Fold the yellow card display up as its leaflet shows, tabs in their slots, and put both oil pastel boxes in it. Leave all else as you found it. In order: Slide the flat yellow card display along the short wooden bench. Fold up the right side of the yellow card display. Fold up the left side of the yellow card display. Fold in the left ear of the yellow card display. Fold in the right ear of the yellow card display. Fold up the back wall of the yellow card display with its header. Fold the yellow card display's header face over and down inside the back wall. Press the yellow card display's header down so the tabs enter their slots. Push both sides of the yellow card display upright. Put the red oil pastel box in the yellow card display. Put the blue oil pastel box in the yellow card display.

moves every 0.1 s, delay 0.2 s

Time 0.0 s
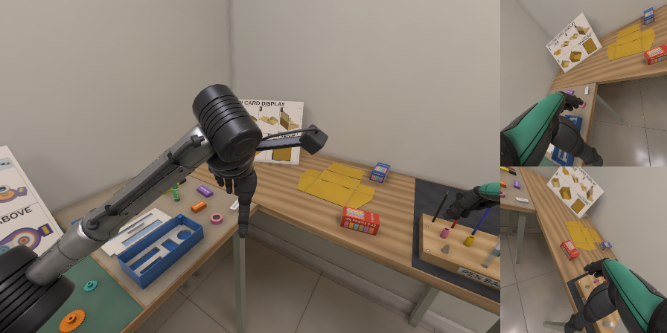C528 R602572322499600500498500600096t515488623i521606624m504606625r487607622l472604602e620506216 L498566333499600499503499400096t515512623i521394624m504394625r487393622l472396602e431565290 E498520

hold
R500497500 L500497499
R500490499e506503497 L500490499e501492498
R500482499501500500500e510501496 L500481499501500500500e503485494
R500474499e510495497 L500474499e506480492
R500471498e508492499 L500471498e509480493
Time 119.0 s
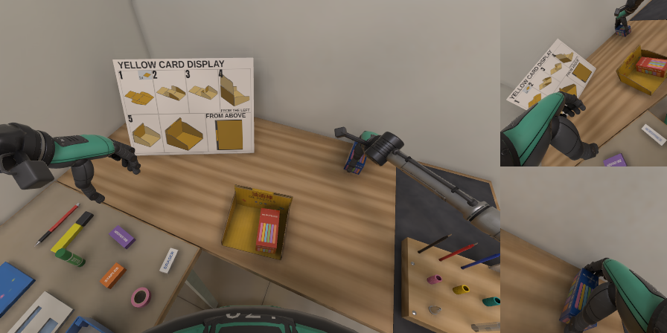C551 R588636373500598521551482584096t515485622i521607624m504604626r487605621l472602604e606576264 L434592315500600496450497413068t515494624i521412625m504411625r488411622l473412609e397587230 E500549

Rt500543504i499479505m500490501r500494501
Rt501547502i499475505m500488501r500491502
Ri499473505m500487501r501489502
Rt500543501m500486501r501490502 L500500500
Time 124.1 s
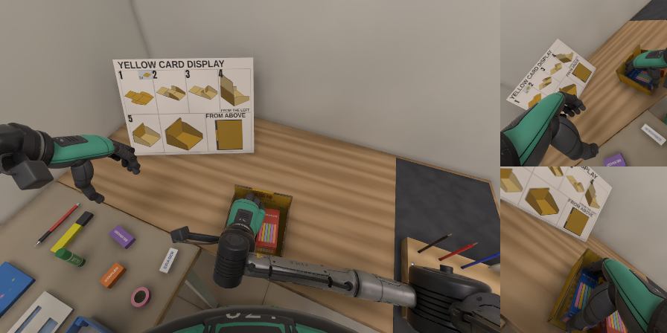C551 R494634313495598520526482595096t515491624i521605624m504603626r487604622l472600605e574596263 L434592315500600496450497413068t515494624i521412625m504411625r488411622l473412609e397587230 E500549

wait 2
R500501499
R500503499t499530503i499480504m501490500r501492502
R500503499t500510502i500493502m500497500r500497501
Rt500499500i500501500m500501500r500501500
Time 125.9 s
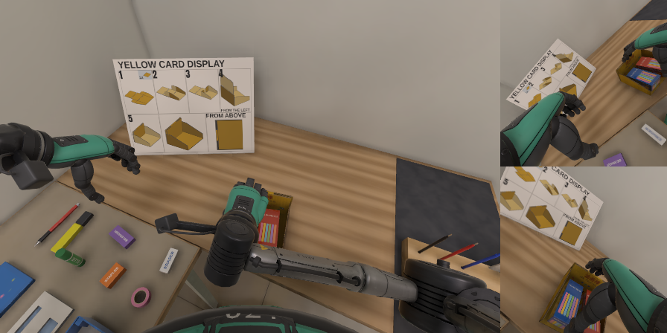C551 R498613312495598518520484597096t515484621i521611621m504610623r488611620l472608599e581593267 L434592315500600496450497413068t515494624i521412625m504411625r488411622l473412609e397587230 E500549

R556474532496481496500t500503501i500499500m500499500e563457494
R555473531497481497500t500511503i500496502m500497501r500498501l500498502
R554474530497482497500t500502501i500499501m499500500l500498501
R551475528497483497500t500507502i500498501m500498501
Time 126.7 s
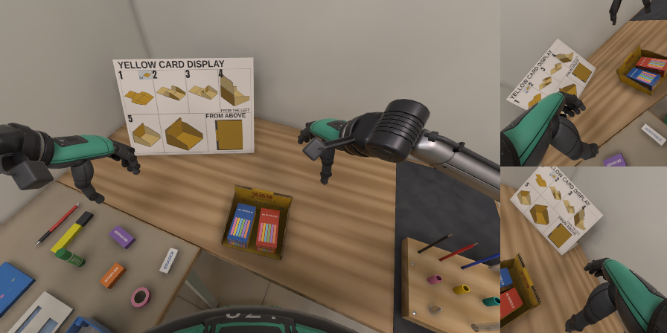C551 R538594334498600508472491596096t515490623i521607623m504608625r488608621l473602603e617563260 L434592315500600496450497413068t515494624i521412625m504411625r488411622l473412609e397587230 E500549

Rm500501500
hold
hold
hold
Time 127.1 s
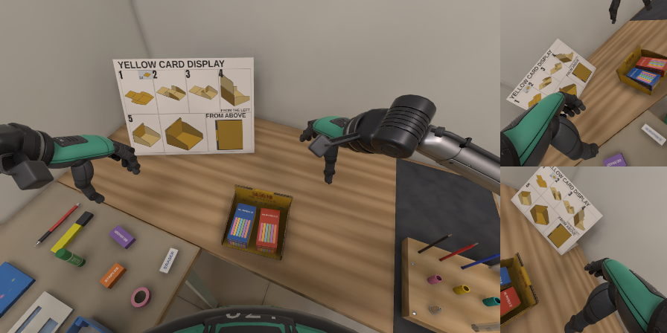C551 R538594334498600508473491596096t515487623i521608624m504608625r488608621l473602603e617563260 L434592315500600496450497413068t515494624i521412625m504411625r488411622l473412609e397587230 E500549

hold
hold
hold
R500500500
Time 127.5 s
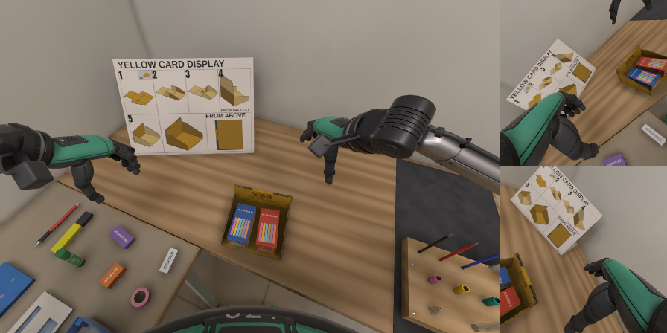C551 R538594334498600508473491596096t515487623i521607624m504608625r488608621l473602603e617563260 L434592315500600496450497413068t515494624i521412625m504411625r488411622l473412609e397587230 E500549

hold
hold
hold
hold
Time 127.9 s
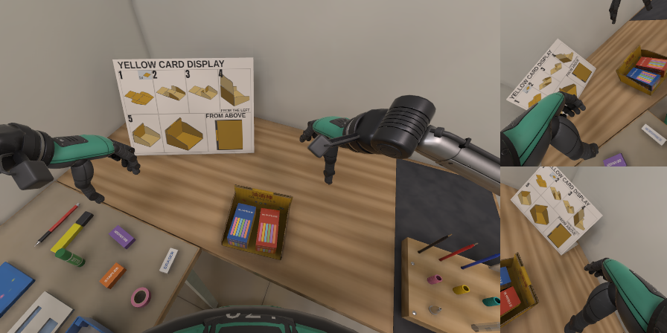C551 R538594334498600508473491596096t515487623i521607624m504608625r488608621l473602603e617563260 L434592315500600496450497413068t515494624i521412625m504411625r488411622l473412609e397587230 E500549

done
